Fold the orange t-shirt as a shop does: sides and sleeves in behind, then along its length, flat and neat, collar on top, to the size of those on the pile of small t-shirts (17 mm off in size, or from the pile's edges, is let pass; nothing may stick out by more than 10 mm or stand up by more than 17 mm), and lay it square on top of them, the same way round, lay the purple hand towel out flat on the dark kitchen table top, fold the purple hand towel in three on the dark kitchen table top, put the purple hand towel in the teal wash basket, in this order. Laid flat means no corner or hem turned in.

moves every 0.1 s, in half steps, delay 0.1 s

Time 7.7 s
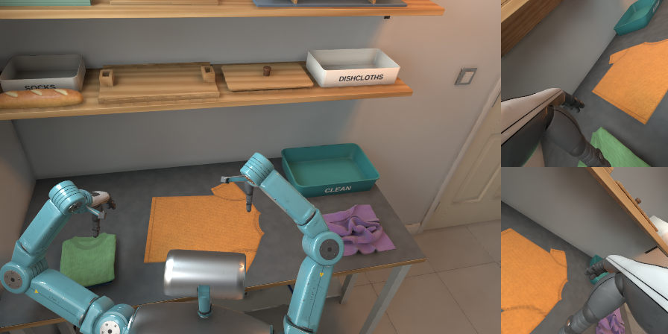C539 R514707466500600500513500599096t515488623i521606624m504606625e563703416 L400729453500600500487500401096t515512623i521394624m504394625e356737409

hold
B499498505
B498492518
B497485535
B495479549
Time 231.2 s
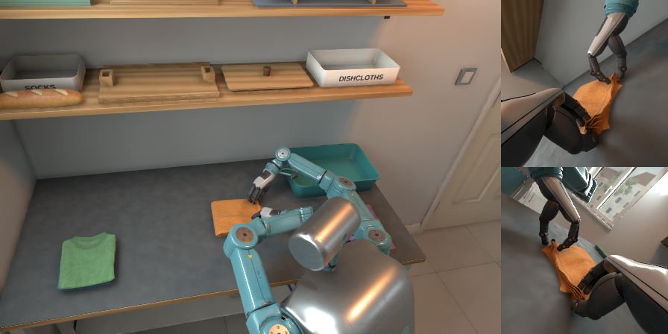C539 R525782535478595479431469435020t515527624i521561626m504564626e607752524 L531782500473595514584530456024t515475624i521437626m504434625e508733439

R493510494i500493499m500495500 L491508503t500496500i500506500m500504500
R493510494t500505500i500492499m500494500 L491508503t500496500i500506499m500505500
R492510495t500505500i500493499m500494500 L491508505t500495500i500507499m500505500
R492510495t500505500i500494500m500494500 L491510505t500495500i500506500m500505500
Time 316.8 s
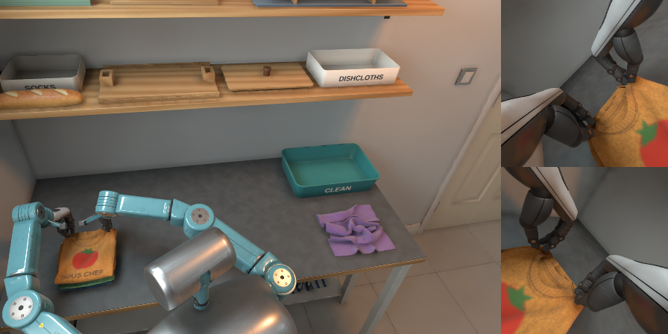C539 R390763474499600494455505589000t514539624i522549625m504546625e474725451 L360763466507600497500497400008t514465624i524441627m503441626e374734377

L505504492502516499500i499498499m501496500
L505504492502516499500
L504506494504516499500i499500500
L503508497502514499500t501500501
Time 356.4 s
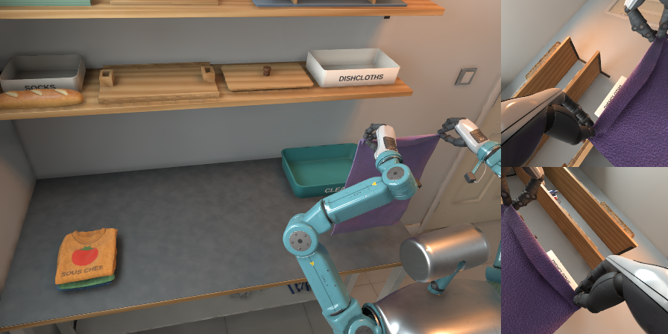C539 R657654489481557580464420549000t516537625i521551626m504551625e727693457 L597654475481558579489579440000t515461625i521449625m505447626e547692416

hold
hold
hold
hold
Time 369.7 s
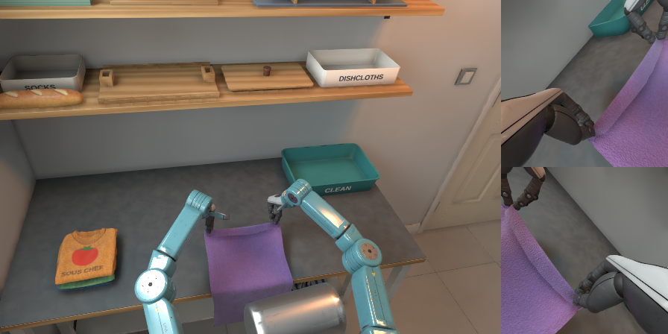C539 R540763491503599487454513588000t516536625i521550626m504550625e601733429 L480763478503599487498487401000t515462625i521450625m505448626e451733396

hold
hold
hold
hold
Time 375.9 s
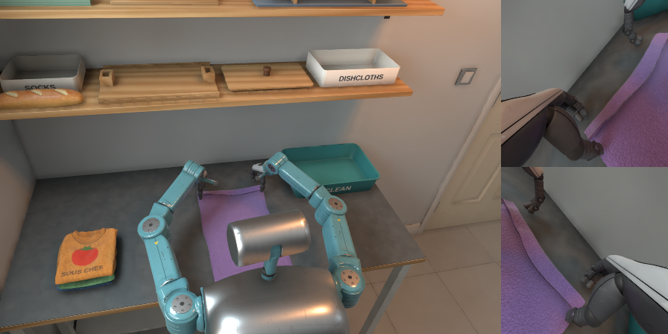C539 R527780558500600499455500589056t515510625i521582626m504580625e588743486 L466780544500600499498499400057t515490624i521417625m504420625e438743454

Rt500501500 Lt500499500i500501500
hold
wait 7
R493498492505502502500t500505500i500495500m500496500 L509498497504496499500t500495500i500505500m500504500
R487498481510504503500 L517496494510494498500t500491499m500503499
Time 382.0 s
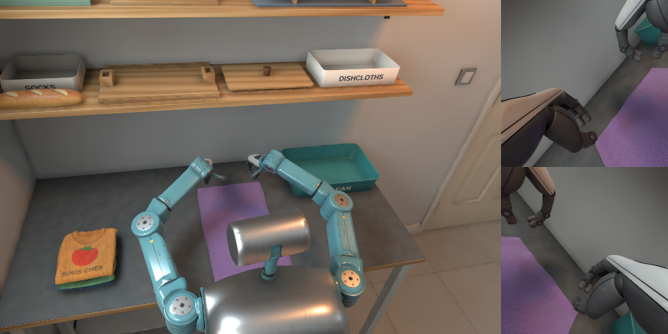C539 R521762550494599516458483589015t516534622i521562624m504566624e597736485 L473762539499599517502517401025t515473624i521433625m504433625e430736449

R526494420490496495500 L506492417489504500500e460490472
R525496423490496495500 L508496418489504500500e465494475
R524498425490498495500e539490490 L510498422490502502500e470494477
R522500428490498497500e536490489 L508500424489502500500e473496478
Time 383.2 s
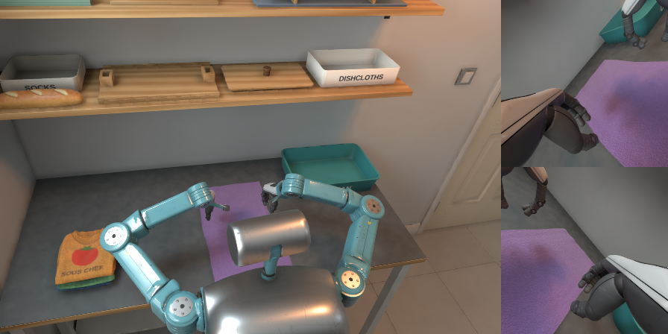C539 R537762504500600499455501589027t515526624i521568626m504568625e619734479 L479761492501600500498500400026t515474624i521432626m504433625e414734435

R519506446493500498500 L508506446493500498500
R518506451493500498500 L509506450493500498500
R514506457493500498500 L509506456493502498500
R509504473 L506504475
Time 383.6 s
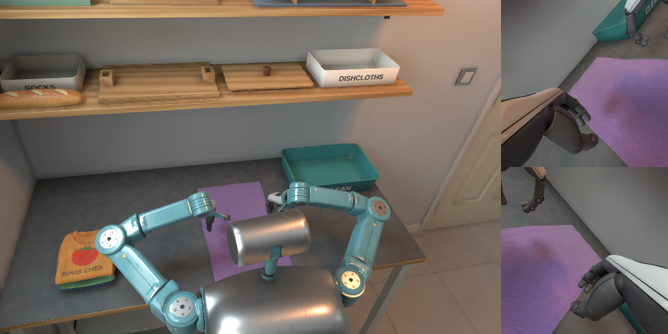C539 R540763494501600495455504589027t515526624i521568626m504568625e622733477 L481763481502600495498496400026t515474624i521432626m504433625e413733433

R503502490 L501502491498500501500
hold
hold
B498500500
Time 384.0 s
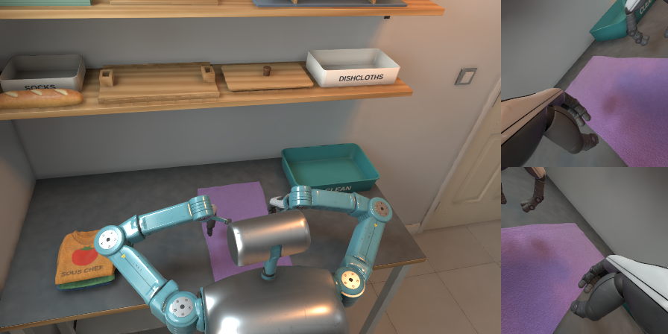C539 R542763490501600494456506589027t515526624i521568626m504568625e623733477 L482763478502600494497494400026t515474624i521432626m504433625e413733433

B490499500
B477497500
B462495500
B452493501
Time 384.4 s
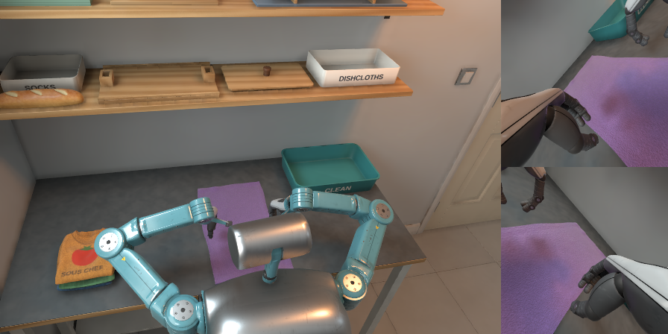C539 R544764484501600493455507589027t515526624i521568626m504568625e626733468 L484763472502600493497493400026t515474624i521432626m504433625e416733424

B448493501
B451494500
B460495500
B473496500
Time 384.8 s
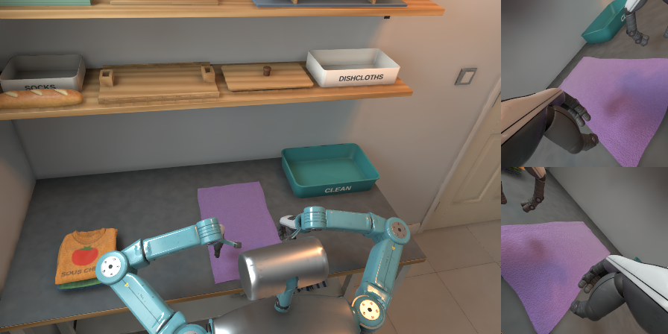C539 R550763465501600494455506589027t515526624i521568626m504568625e632733451 L491763452502600494497494400026t515474624i521432626m504433625e422733408

hold
hold
hold
hold
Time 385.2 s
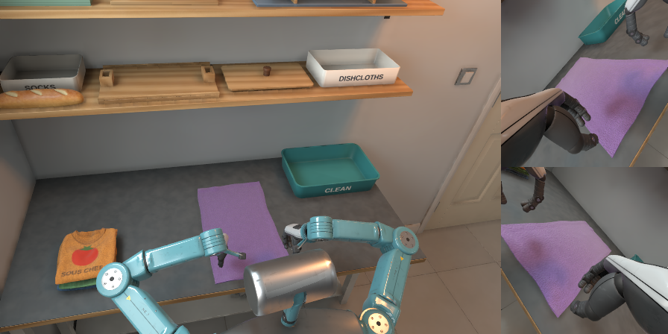C539 R553764459501600493455507589027t515526624i521568626m504568625e634733445 L493763446502600494497494400026t515474624i521432626m504433625e424733401

hold
hold
hold
R499510498t500503500i500498500m500499500 L499510498t500498500i500502500
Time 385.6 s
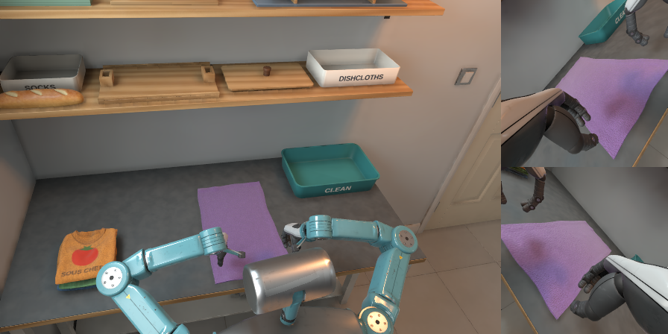C539 R553763459501600494455506589027t515526624i521568626m504568625e634733445 L493763446502600494497494400026t515474624i521432626m504433625e424733401

R497520499503500501500t500507499i500495499m500498500 L500520496503500501500t500493499i500505499m500502500
R497526499t500503500i500498500m500499500 L500526496t500497499i500502499m500501500
R497528499503500501500t500499500i500501500 L500528496503500501500t500501500i500499500
R497530499504500500500 L500532496503500501500
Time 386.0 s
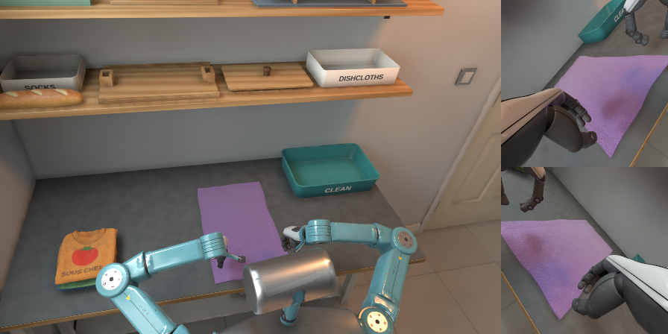C539 R552768459501600495455505589020t515530624i521565625m504566625e634735445 L493767445501600495497495400020t515470624i521436625m504434625e423735401

R497532497 L500534496504498500500
R497534497503498501500 L500534496
R497532497503498501500 L500532496503500501500
R497532497504500500500 L500532496503500501500
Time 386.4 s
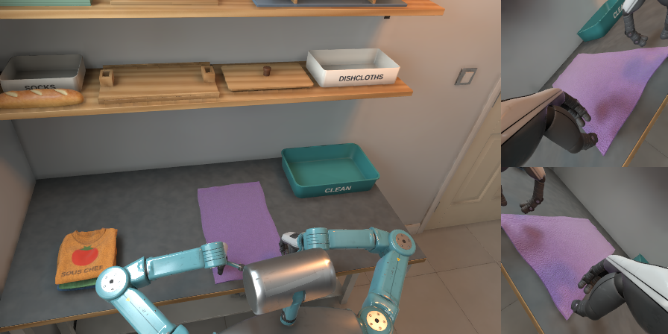C539 R551775458500600498454502589024t515528624i521566625m504566625e635740445 L493775444500600498498498400023t515472624i521434625m504434625e422740401

R497530499 L500530496504500500500
R497526499 L500528496
R497522499502500499500 L500524496
R497514499
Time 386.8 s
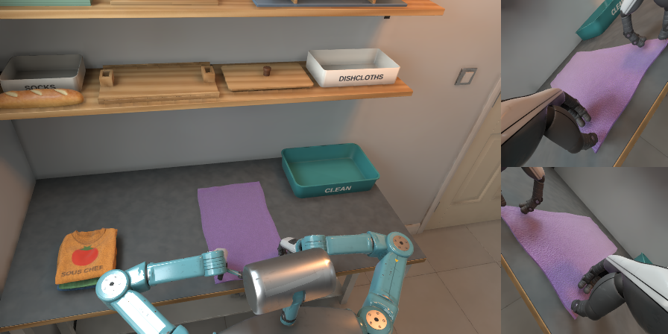C539 R551781458500600499455501589024t515528624i521566625m504566625e635742446 L493781444500600500498500400023t515472624i521434625m504434625e422742400

L500504500
L500500500
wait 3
R501500502 L501500502
L500500504
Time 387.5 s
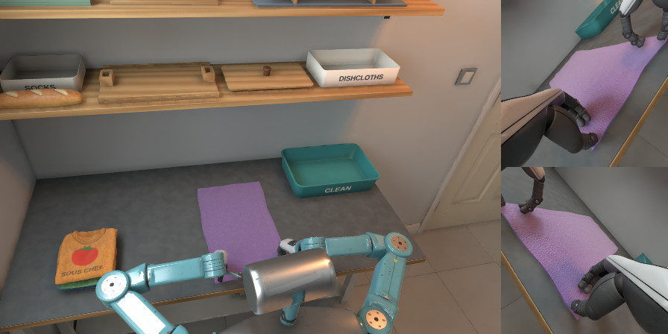C539 R551782458500600500455500589024t515528624i521566625m504566625e634743446 L493782444500600500498500400023t515472624i521434625m504434625e422743400

R501500502
L500500500
hold
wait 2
R500504500 L500504500
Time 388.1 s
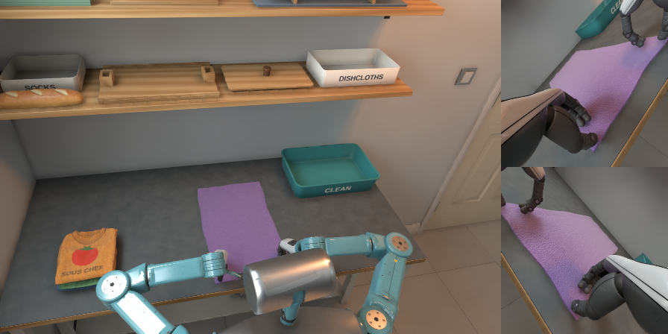C539 R551782458500600500455500589024t515528624i521566625m504566625e634743446 L493782444500600500498500400023t515472624i521434625m504434625e422744400

R500506500 L500506500
R500508500 L500506500
L500504500
hold
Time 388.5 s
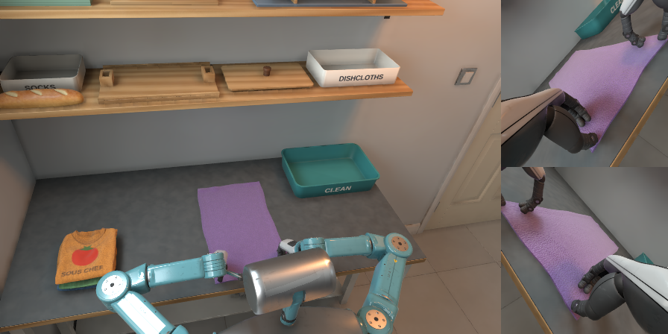C539 R551783458500600500455500589024t515528624i521566625m504566625e634744446 L493783444500600500498500400023t515472624i521434625m504434625e422744400

hold
R500502500t500502500i500497500m500497500 L500502500t500498500i500502500m500502500
R499504503t500504500i500495500m500495500 Lt500496500i500504500m500504500
R499506503i500495500 L499504503i500505500
R499506503t500504500i500494500m500495500 L500506504t500496500i500505500m500505500
Rt500504500i500494500m500495500 L500504504500498500500t500497500i500505500m500504500
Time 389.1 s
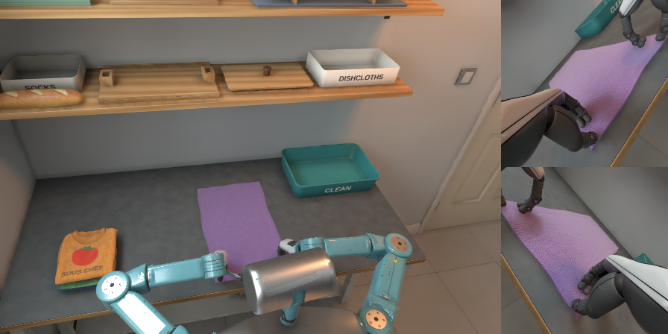C539 R551783459500600500455500589017t515530624i521563626m504563625e634744446 L493783444500600500498500400017t515469624i521437626m504437625e422744400

R499506503t500504500i500493500m500495500 Lt500496500i500506500m500504500
Rt500505500i500493499m500494500 L501506502t500496500i500506500m500505500
R498508501t500506500i500492499m500494500 L501506502t500496500i500507499m500505500
R498508501t500506500i500492499m500494500 L501506502t500495500i500508499m500505500
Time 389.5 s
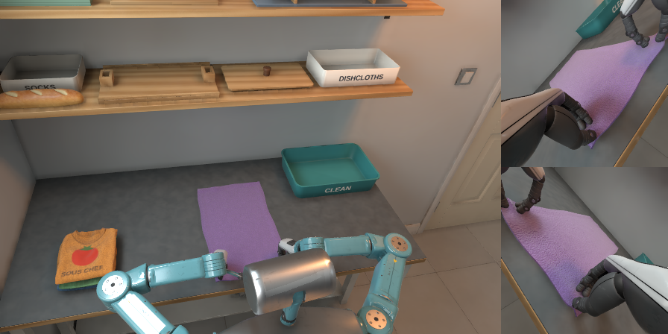C539 R550783459500600500455500589009t515533625i521556626m504557626e634744446 L493783445500600500499500400009t515466624i521442626m504442625e422745400

R499506503t500503499i500493499m500494499 Lt500495500i500507499m500505500
Ri500493498m500494499 L499506503t500494500i500507499m500505500
Rm500494499 Lt500498499i500502499m500506499
Rt500505499i499498499m500499499 Lm500507499
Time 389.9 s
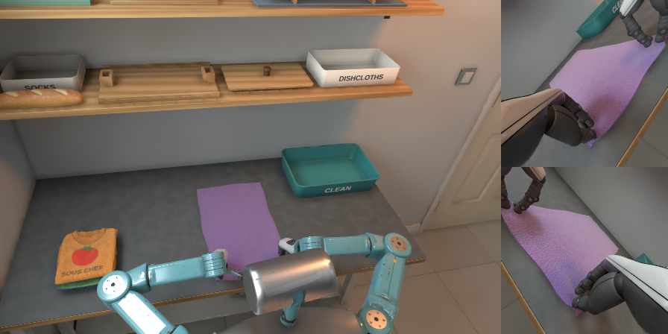C539 R550783460500600500455500589004t515532625i522551626m504552626e634744446 L493783446500600500499500400004t515466626i521447626m504445626e422745400

Rt502518494i498491496m500496497 Lt501488497i499506498m500504498
Rt503530488i498483492m501492495 L499506498t502474492i498515495m501506496
Rt505537482i498477488m501489494 Lt504463484i498522490m501510494
Lt505461480i498524487m501512493
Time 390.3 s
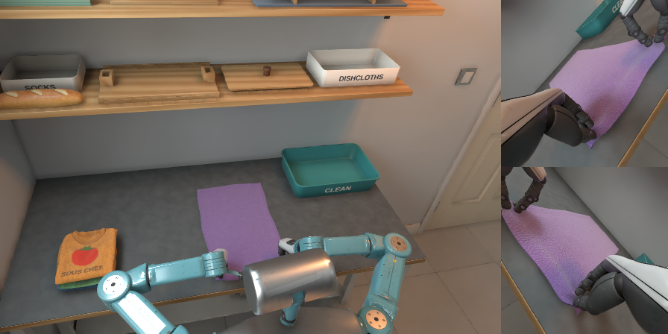C539 R550783460500600500455500589000t514535624i520550625m505550625e634744446 L493783446500600500498500400001t515464626i520449626m504447626e422744400

Rt505535483 L498506501t505461480i498524487m501513493
hold
Lm503511494
Rt504535483
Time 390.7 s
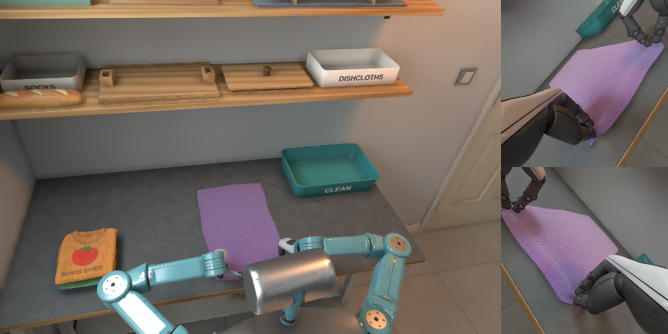C539 R550783460500600500455500589000t515536624i521550625m506550625e634744446 L493783446500600500498500400000t516463625i522449626m502451624e422744400

hold
Ri498476488
hold
R501492502498498501500m499489494 L499492503
